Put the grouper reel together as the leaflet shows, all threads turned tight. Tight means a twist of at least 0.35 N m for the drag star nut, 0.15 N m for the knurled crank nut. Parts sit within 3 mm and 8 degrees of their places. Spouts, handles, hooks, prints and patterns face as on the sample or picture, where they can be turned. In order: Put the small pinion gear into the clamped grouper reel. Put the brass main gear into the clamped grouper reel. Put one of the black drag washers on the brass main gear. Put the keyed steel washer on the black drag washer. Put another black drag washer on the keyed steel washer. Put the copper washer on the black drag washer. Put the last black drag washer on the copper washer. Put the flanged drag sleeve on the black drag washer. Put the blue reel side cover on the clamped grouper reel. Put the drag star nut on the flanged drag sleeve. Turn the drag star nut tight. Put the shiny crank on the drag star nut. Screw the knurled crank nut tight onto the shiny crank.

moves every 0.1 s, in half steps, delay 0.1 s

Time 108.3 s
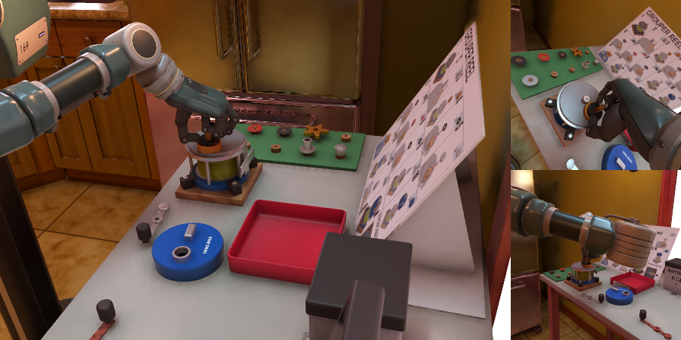C531 R474610461498600509598500519017t517524607i518568608m506545563r490543557l478541552e402566385

hold
hold
hold
hold
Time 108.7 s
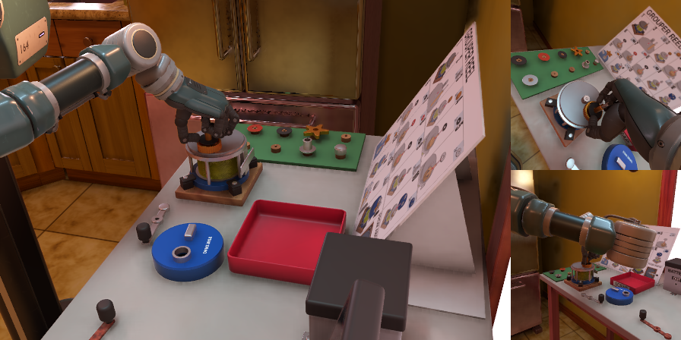C531 R474610461498600509598500520017t517524607i517568608m506545564r490543557l478541552e402566385

hold
Rt500501499i501497499
R497496503t500501500i500499500
Rt500499500i500501500
R500494502t500498500i500502500
R500486502t500497500i500503500
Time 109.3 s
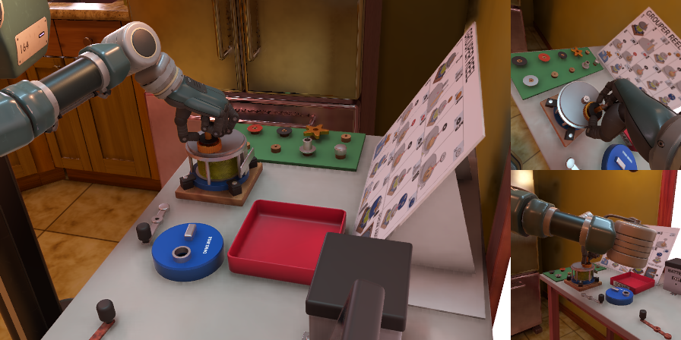C531 R474609461498600509598500520018t517524607i517568608m506545564r490543557l478541552e403566385

R499474504t499496500i499505500m500500502r500499501l500500501
R498454510t499496500i499506500m500499505r500498503l501498503
R498440518500498500500m500498505r500499503l501498505
R497446544500496500500m500500506r500497504
